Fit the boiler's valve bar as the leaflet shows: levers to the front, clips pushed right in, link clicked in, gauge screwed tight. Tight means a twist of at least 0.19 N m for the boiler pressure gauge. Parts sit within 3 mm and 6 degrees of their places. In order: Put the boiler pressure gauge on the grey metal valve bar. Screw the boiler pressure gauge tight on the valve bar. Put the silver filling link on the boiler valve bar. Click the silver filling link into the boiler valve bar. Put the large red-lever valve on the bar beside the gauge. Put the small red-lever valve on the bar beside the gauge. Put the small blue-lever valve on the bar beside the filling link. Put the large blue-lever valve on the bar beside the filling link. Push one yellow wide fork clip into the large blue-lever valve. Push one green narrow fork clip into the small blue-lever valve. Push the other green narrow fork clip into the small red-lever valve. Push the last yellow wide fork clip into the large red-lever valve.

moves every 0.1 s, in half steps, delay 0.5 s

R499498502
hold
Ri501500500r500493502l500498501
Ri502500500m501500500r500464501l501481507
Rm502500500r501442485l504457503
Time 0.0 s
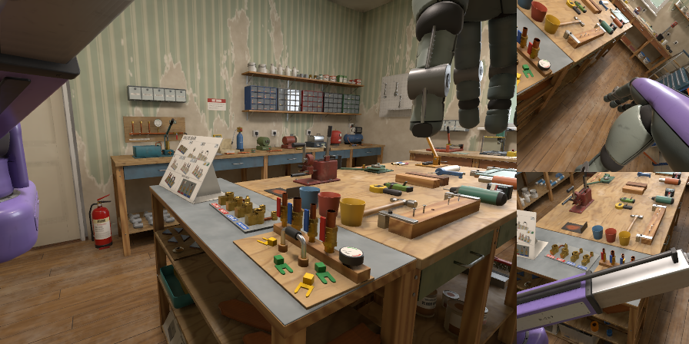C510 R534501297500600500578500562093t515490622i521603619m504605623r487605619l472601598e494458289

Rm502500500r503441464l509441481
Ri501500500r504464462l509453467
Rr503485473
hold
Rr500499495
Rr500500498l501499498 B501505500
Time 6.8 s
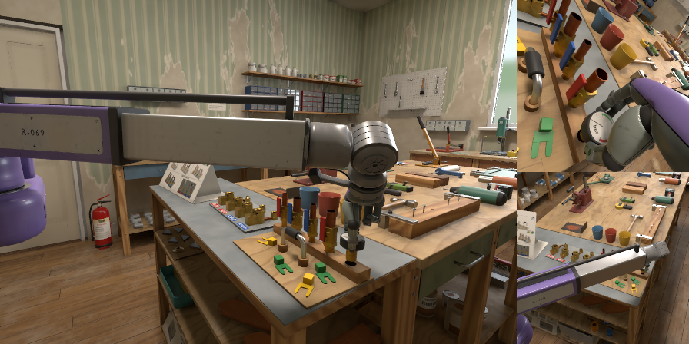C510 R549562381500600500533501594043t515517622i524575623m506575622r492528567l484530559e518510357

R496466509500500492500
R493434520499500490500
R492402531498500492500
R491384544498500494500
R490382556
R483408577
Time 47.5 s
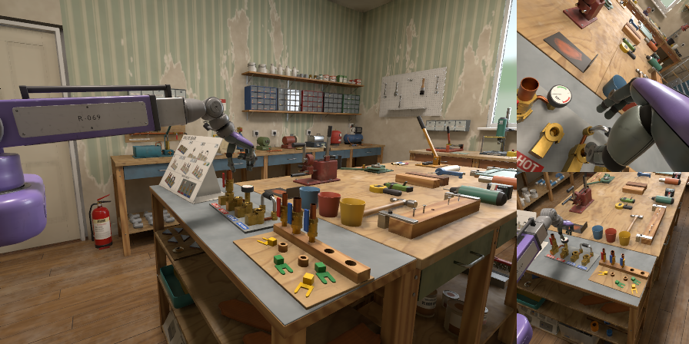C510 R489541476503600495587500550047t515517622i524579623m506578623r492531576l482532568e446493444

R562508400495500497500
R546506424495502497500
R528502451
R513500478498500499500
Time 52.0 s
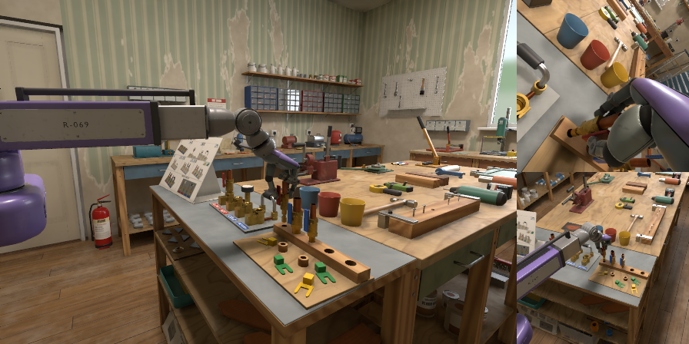C510 R517552433506599489587500550028t515525622i524567623m506569622r492528564l483531557e468502414

R437470591
R435476596
R433484599501502502500
R434492601
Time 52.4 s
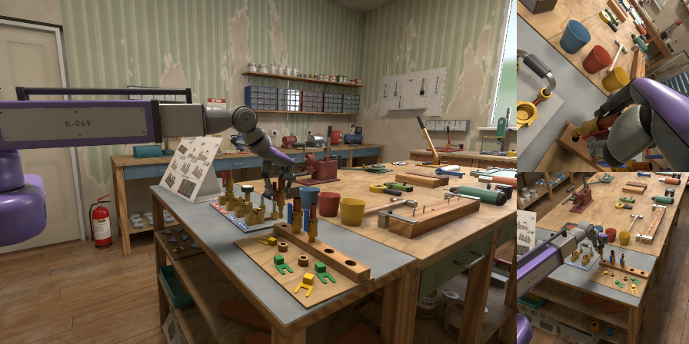C510 R512548440507599489587500549028t515525622i524567623m506569622r492528564l483531557e463499420

R434498601
R435504598500500500500
R437510596
R446510579
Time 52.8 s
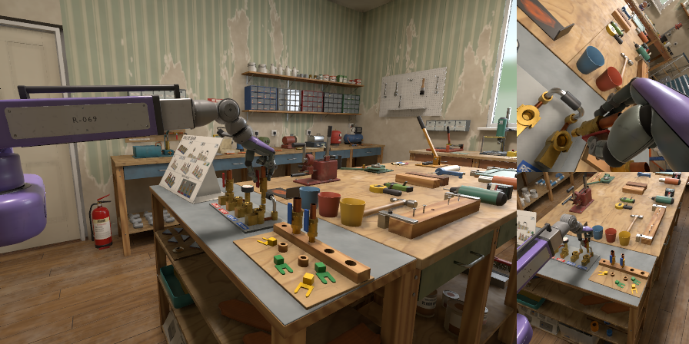C510 R499544460506599488587500549028t515525622i524567623m506569622r492528564l483531557e451495437

R461508556
R479504530
hold
R498498499
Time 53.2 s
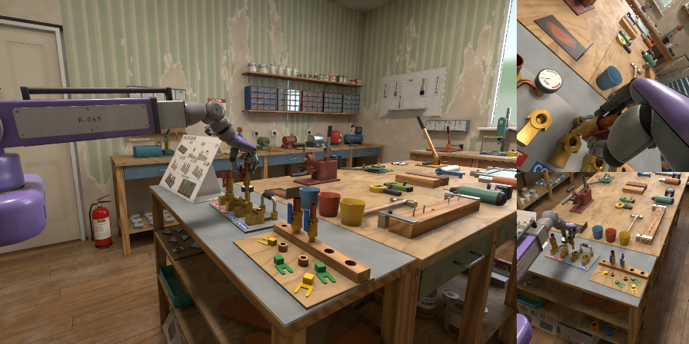C510 R485545481506599488588500548028t515525622i524567623m506569622r492528564l483531557e440496454

R499498496
hold
R499500498
R501510496502502501500
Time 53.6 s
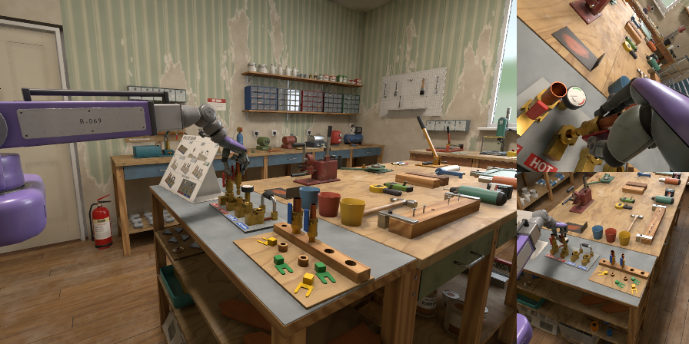C510 R479546490506599488588500548028t515525622i524567623m506569622r492528564l483531557e436497461

R501520496505502503500
R501532496
R499538498
R499536498
R499526498
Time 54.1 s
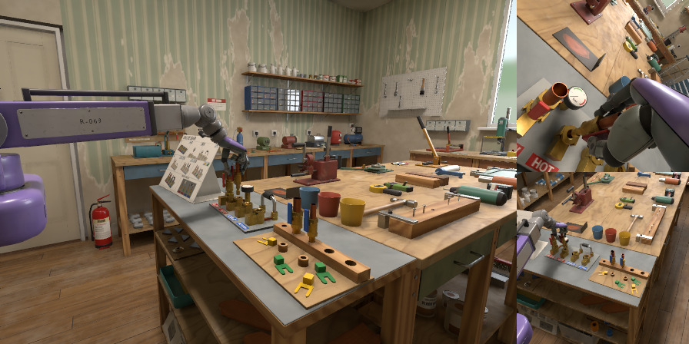C510 R479547489506599489588500548028t515525622i524567623m506569622r492528564l483531557e436498461

R499514496
hold
hold
hold
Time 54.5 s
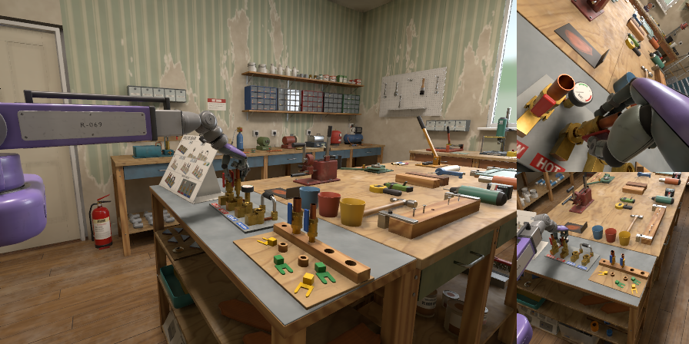C510 R479555489505599490588501547028t515525622i524567623m506569622r492528564l483531557e436505460

Rt501510498i499494499m500496499r500500499
R499498498t501500500i500501500m500501500r500500499
Rt500499500r499500500
Rr499500500
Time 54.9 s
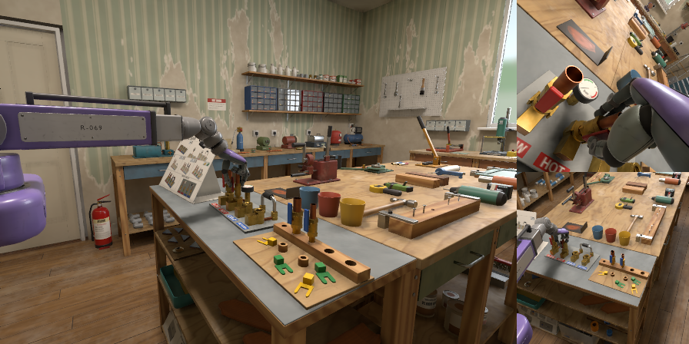C510 R479557489505599490588500547030t515524622i524569623m506570623r492528564l483531557e436506460

Rt500499500i500501500m500501500r500500499
R499496498r500500499
R499484498t500495500i500505500m500505500r500500501l500500501
R501466498t500493500i500509500m500507500r500501506l500500502
R508446490t500495500i500507500l500500505
R516434475t500501500i500500499m500499500r499502509l500501508
R533446446502498501500t500499500i500501500m500501500r499502507
R550468416i500502500m500502500r499502506l499501507
R561482397504500501500r500501503l500501505
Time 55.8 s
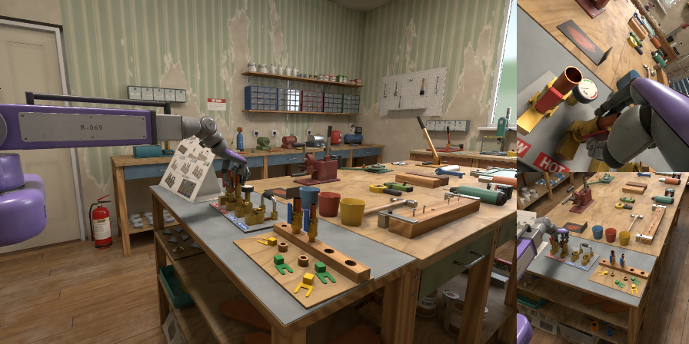C510 R479555489505599490588500547038t515521622i524572623m506574623r492528566l483531557e436503460

R568486391504500501500l500501504
R568488391
R568490391502498501500
R566492389502498501500l500500501
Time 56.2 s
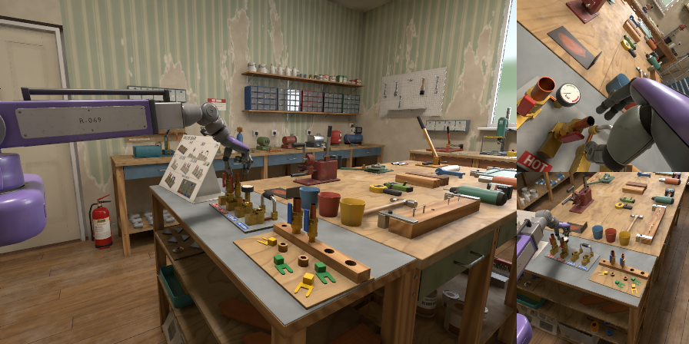C510 R484544482504600491588501548044t515518622i524577623m506577623r491531576l483532565e442495451

R566496389502500501500
R566500391502500501500l500500501
R568504391502500501500
R566506391502500501500
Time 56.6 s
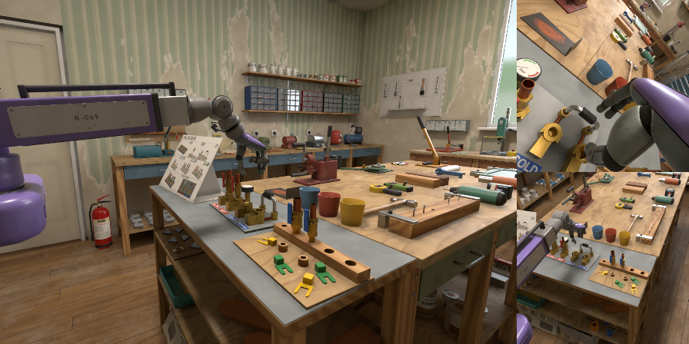C510 R500541457503600494587500549047t515517622i524579623m506579623r491531578l482533569e454493431

R566508391502500501500
R564508398504500501500
R558506406
R541504429
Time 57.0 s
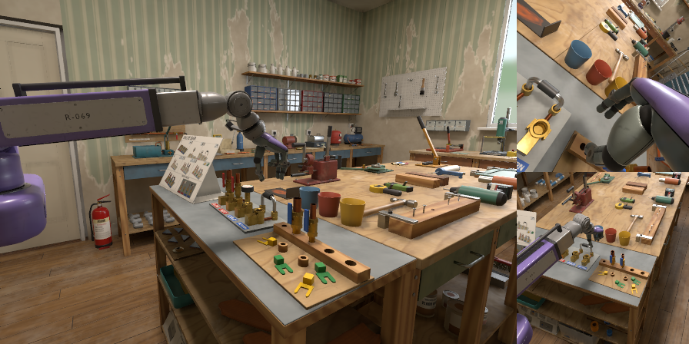C510 R513541437501600496587500550047t515517622i524579623m506579623r491531578l482532570e468493412

R525502454500500500500
R511500480
hold
R498498501
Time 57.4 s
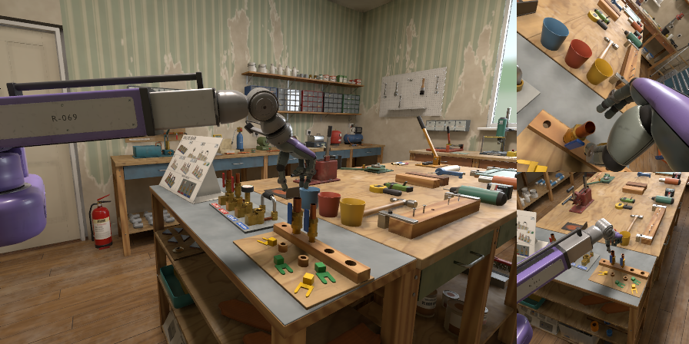C510 R528543413500600500587500550047t515517622i524579623m506579623r491531578l482532570e481494393

hold
hold
hold
hold
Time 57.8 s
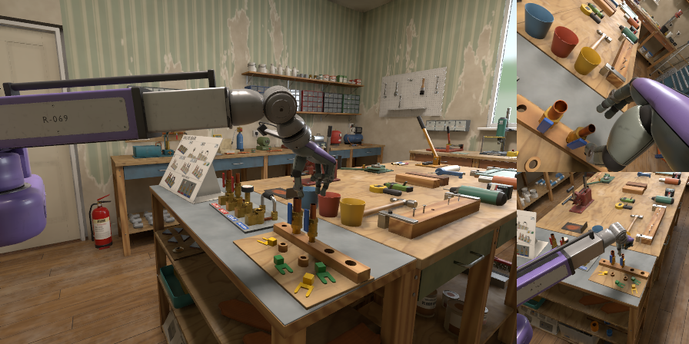C510 R532543407500600500587500550047t515517622i524579623m506579623r491531578l482532570e485495388

R499498502
hold
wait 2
R499518498
R499538496
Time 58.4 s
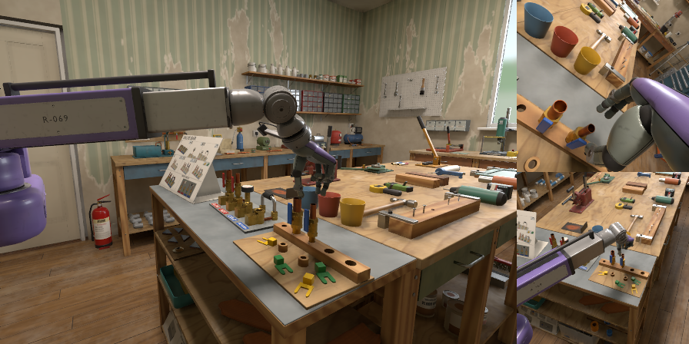C510 R532543407500600500587500550047t515517622i524579623m506579623r491531578l482532570e485495389

R499556496
R498564499t500501500i500499500m500498500
R498558501t500504500i500496500m500495500
R498542501t500508500i500492500m500492500
R498522499t500510500m500495500
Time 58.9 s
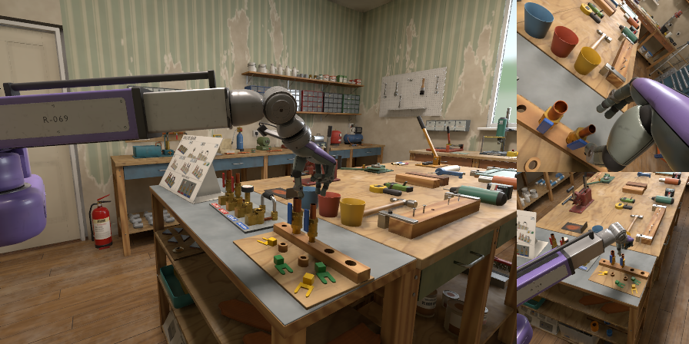C510 R532546407500600500587500550047t515517622i524579623m506579623r491531578l482532570e485498389

R499508498t500503500i500493500m500495500
R500502500t500503500m500496500
Rt501503499m500499499
Rt501512497i499495499m500497499r500499496l501499498
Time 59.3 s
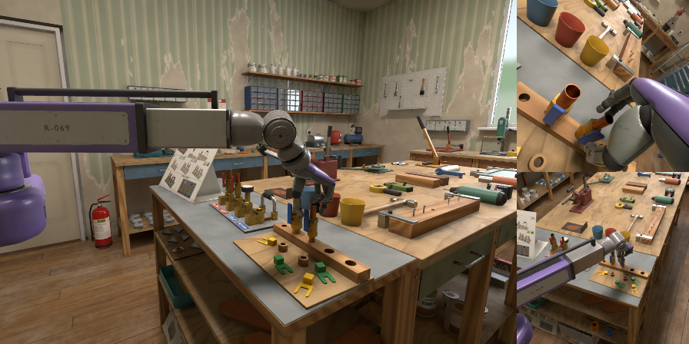C510 R532558407500600500587500550042t515519622i524576623m506575623r491531578l482532570e485508389

Rt502520494i498491498m500493498l501499496
Rt502520493i498489497m500491497r500499496l502499496
R498498499t502520493i498487497m500489496r500499496l502499496
R498490499r500499496l501500496
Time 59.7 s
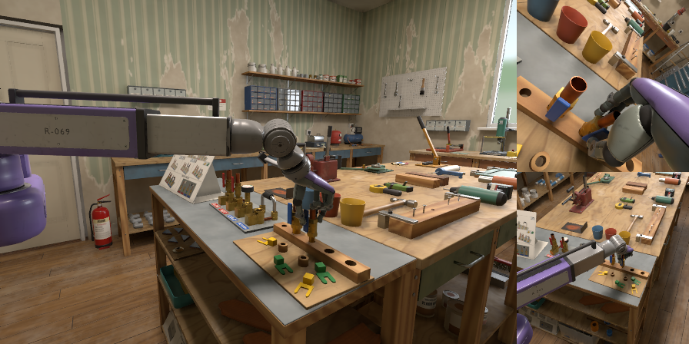C510 R532560407500600500587500550031t515524622i524569623m506570623r491531578l482532570e485509389

R498480499m500489497r500499496l501499496
R500466500r500499496l501499496
R500458500r500499496l500500496
R498462501
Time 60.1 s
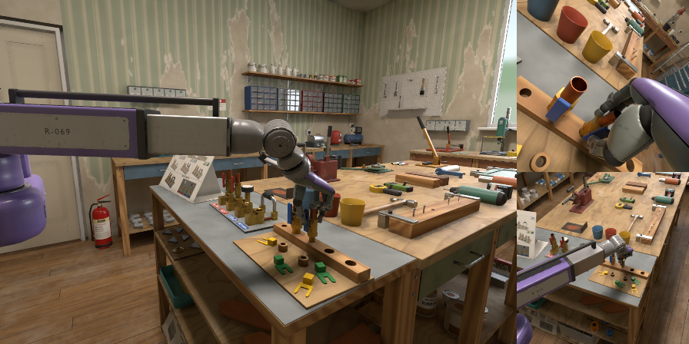C510 R532560407500600500587500550028t515527621i524569623m506570623r492530575l483531566e485509388

R498474499502500499500r500499496
Rr500500496l500501499
R500492500
R498496501
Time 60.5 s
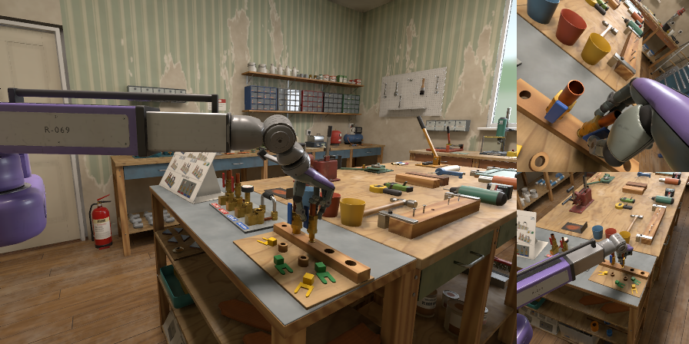C510 R532556407500600500587500550028t515527622i524569623m506569623r492529570l484530560e485504388

Rr500500497
hold
hold
R492484502
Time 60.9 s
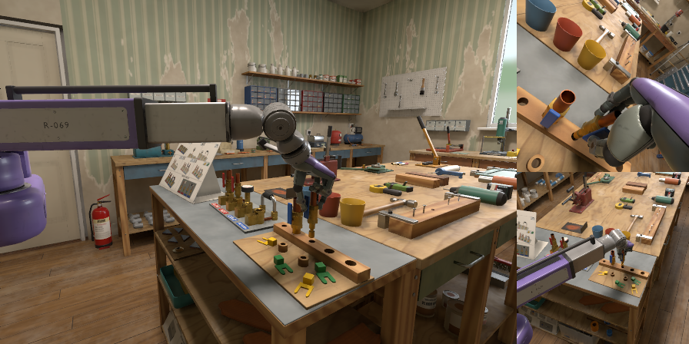C510 R532551407500600500587500550028t515527622i524569623m506569623r492528566l483531557e485502388

R485464504
R469434508
R457408511
R446392516
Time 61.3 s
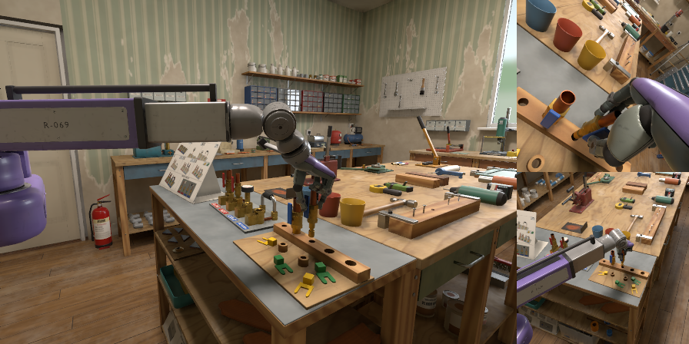C510 R532551407500600500587500550028t515527622i524569623m506569623r492528565l483531557e484502388

R440394522500500500500
R426428541
R415470562498500501500
R419504584
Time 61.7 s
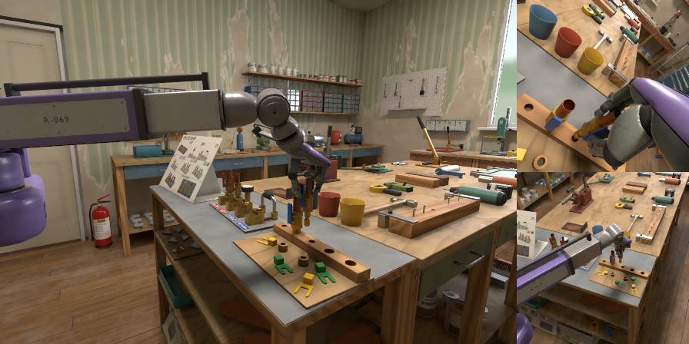C510 R525536409500600500587500550028t515527622i524569623m506569623r492528565l483531557e479491390

R432522601500500500500
R448530613499500498500
R461532616
R466532621
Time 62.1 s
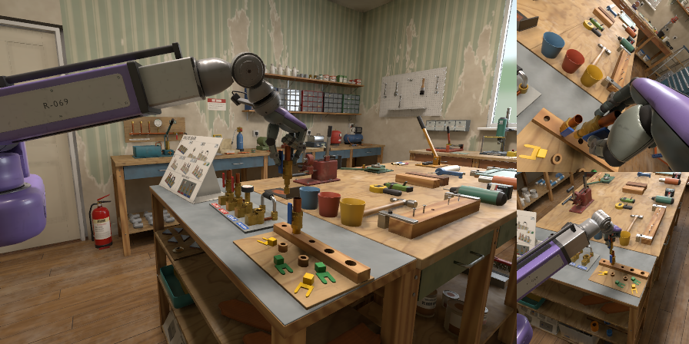C510 R509524419501600499587500550028t515527622i524569623m506569623r492528565l483531557e464480397

R468534618500500500500
R466542615
R466550604
R468552581502502499500
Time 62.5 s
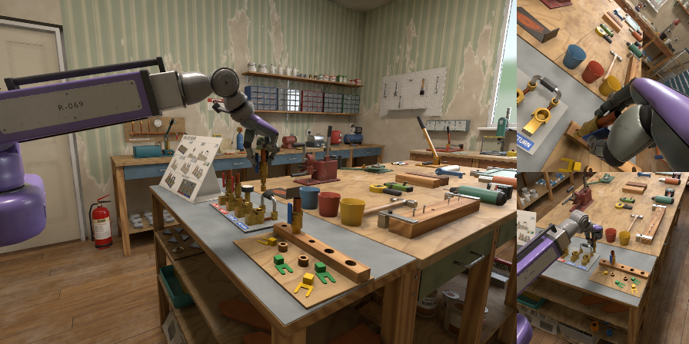C510 R499531442502600498587499549028t515527622i524569623m506569623r492528565l483531557e453485415

R474548557
R483530527
hold
R499498498
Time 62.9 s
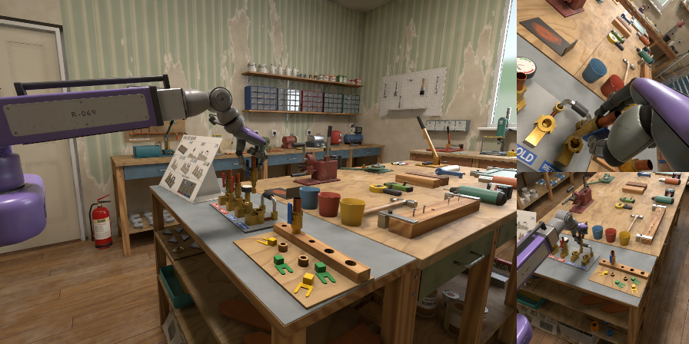C510 R493539463502600497587499549028t515527622i524569623m506569623r492528565l483531557e448492435

hold
hold
hold
hold
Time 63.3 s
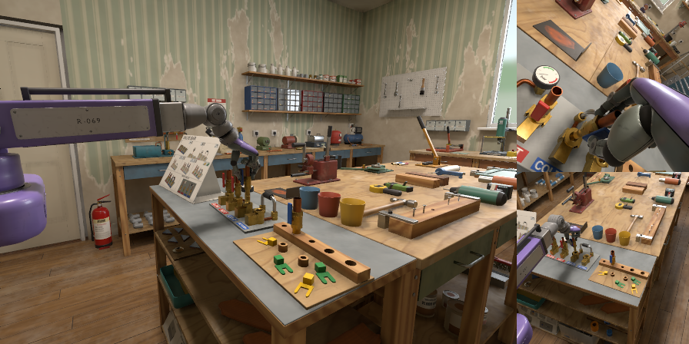C510 R489546471502600498588499548028t515527622i524569623m506569623r492528565l483531557e444498441

R501498496
hold
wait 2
R498508499
R498522499498498501500
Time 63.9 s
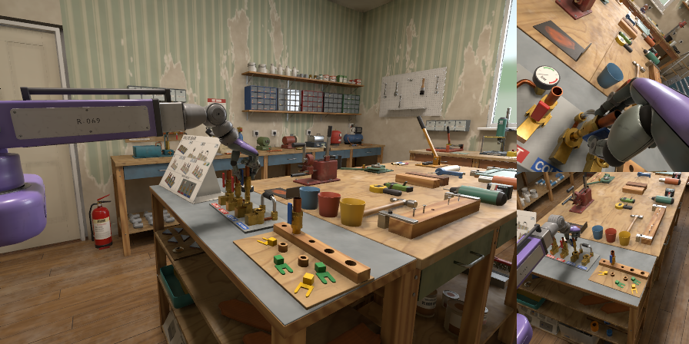C510 R489546471502600498587499548028t515527622i524569623m506569623r492528565l483531557e445498441

R498534499
R499538498500500500500
R499534498
R499524498
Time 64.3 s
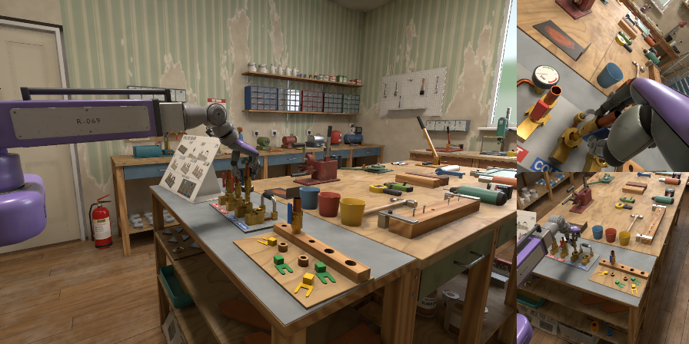C510 R489546471502600498587499548028t515527622i524569623m506569623r492528565l483531557e445498441

R499512498
R499502498
hold
hold
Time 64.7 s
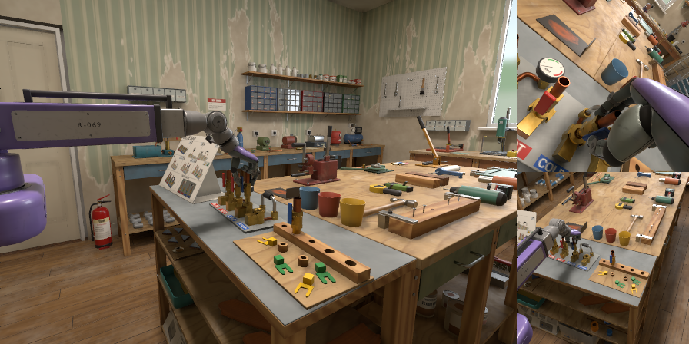C510 R489554471502600498587499549028t515527622i524569623m506569623r492528565l483531557e445505441

Rt501510497i500494499m500494498r500500499
R499498498t500500501i500499500m500499500r500500499l499500500
Rt500499500i500501500m500501500r499500500l500500499
Rr499500500l501500500
Rt500500499i500501500m500501500r501500500l501500500
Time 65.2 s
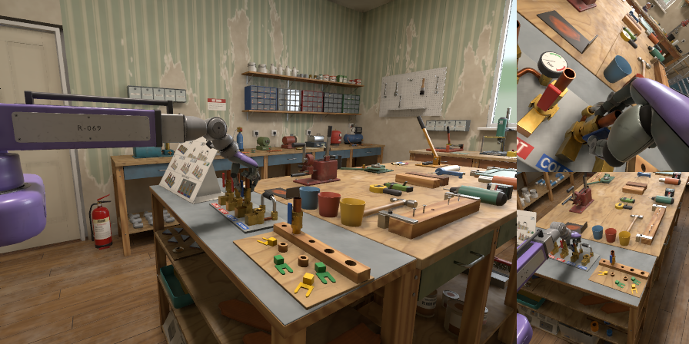C510 R489556471502600498587499549028t515526621i524569623m506569623r492528565l483531557e445506441

R499496498i500501500m500501500r501500500
R499482498t500496500i499505500m500505500r500500501l500500501
R501464498t500493500i499507500m500508500r499501506l500500506
R507444488i500506500m500506500l500500509
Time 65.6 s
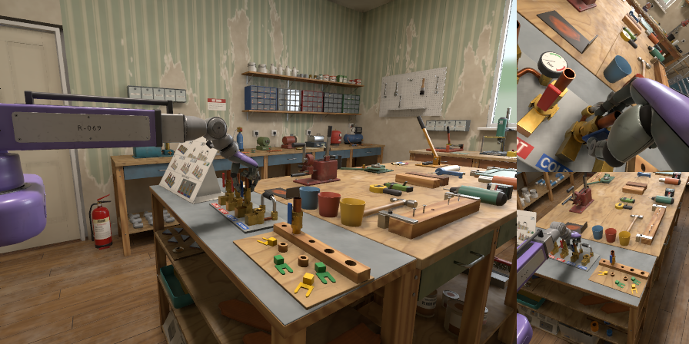C510 R489556471502600498587499549031t515524622i524570623m506570623r491528565l483531556e445506441

R517434471t500499500i500501500m501500500l500500509
R540448440t500498501i500502500m500501500r500501503l500500504
R559468412t500497501i500503500m500503500r500501503l500500502
R569484395502498501500m500503500r500501503l500501502
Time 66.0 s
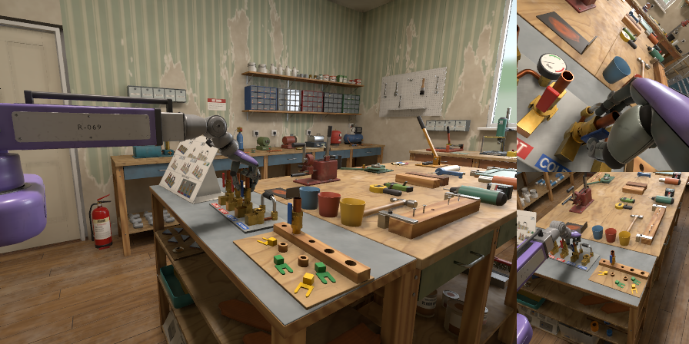C510 R489552471502600498587499549042t515519622i523576623m506577623r492529569l483531560e445503441

R572492390r500501503l500501502
R573498387501500502500r500501503l500501502
R573502387l500501504
R569504393500500500500
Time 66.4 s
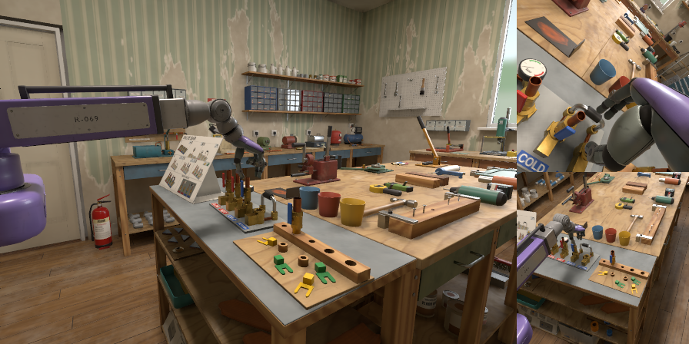C510 R497542460502600498587499549047t515517622i523578623m506579623r492530573l482531565e451495432

R563506402l500500503
R548504425500500500500
R531502454
R513500478
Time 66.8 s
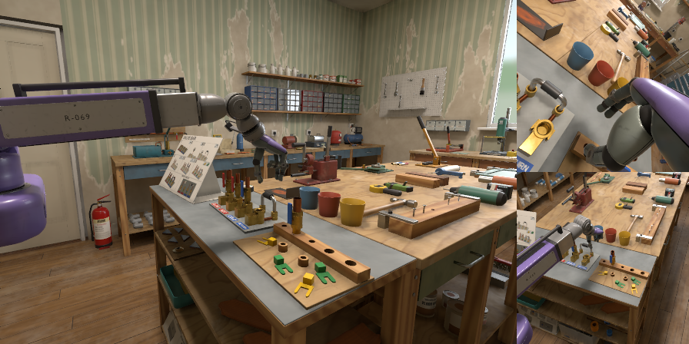C510 R512542437500600499587500550050t514515622i524580623m506580623r492531577l482532568e466494413

hold
hold
hold
R500498500
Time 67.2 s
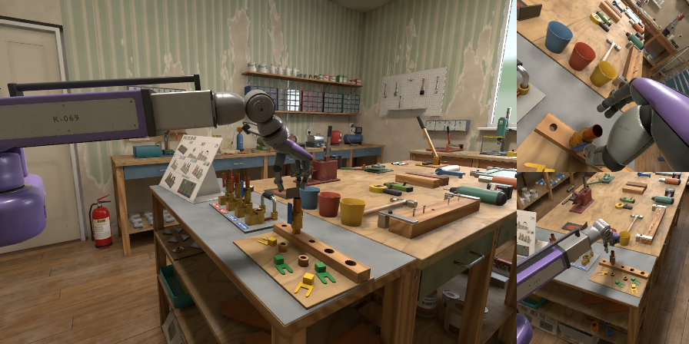C510 R524543420500600500587500550050t514515622i524580623m506580623r492531578l482532570e476495400

hold
hold
R499498502
hold
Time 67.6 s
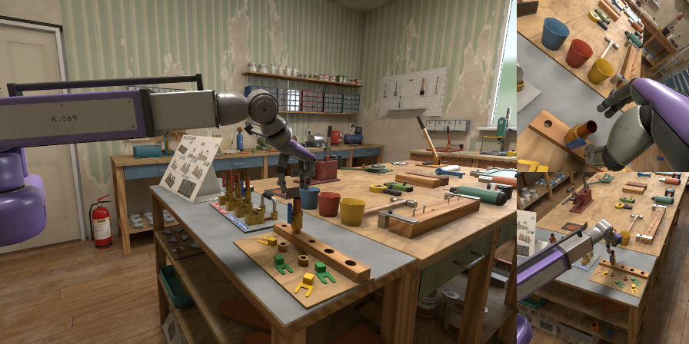C510 R524543420500600499587500550050t514515622i524580623m506580623r492531578l482532570e476495399

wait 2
R499512498
R499524498502500499500
R499536498
R499544498t501502500i500499500m500498500
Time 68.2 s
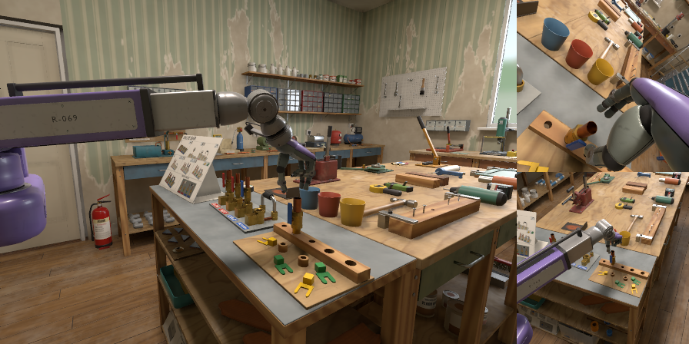C510 R524543420500600499587500550050t514515622i524580623m506580623r492531578l482532570e477495400

R499538498t501505500i500495500m500494500
R498528499t500508500i500492500
R498514499t500509500i500495500m500494500
R498506501i500495500m500494500
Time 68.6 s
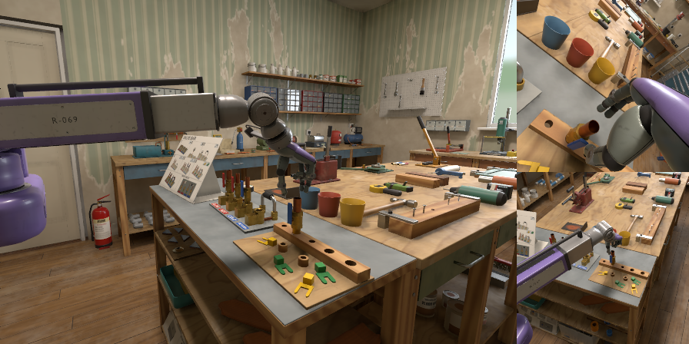C510 R524548420500600500587500550050t514515622i524580623m506580623r492531578l482532570e477499399

R500502500t500500499i500495500m500495499
Rt501507497i499491499m500492498r500499497l501500498
Rt502516494i499489498m500490497r500499496l501499496
Rt502517495i499492499m500492498r500499496l502499496
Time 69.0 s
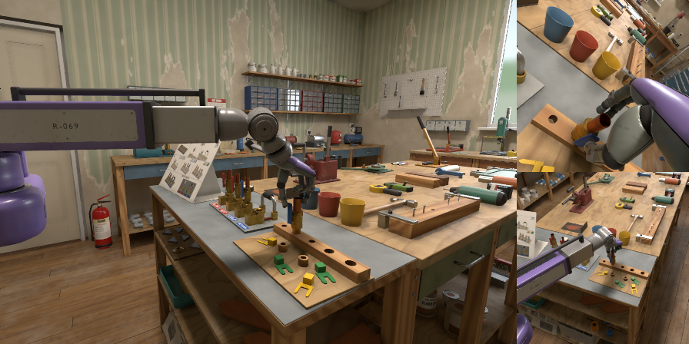C510 R524554420500600500587500550036t515522623i524573623m506574623r492531578l482532570e476504399

Rt501513496i499495499m500494498r500499496l502499496
R498498499i499494499r500499496l502500496
R498490499t501512497r500499496l501499496
R498482499r500499496l501499496
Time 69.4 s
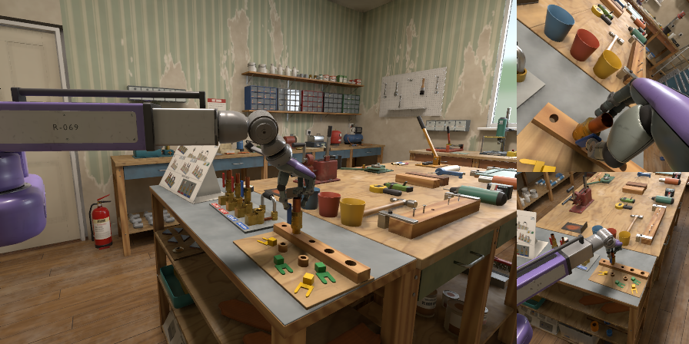C510 R524555420500600500587500550032t515522622i523569623m506569623r492531577l482532569e477505399

R498466501t501513497i499493499r500499496l500500497
R498456501t501516496i499492499m499492498r500499496l500500498
R499458498t501518495i499491498m499491497r500499496l500500498
R499472498i499490498m500490497r500500496l500501498
